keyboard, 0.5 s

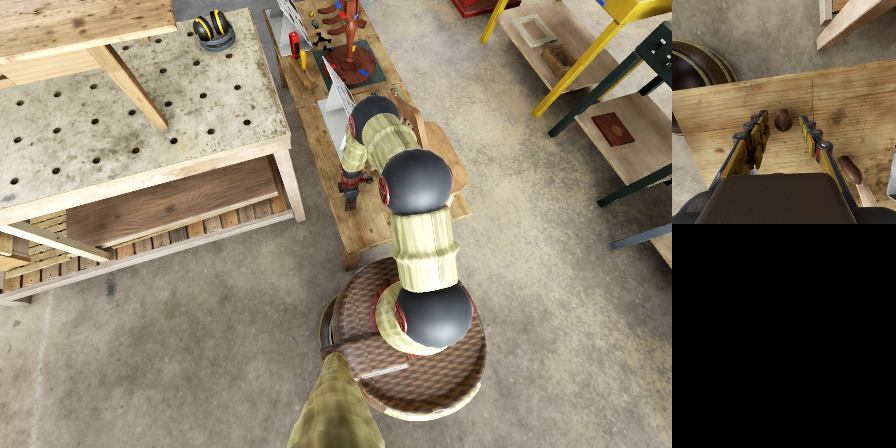R 58 1185 562, 0 100 -1, -22 1 98, 50. Base. Camera 1235, 0 93 36, 100 0 0

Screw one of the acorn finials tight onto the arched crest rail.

> f10 s1 x40
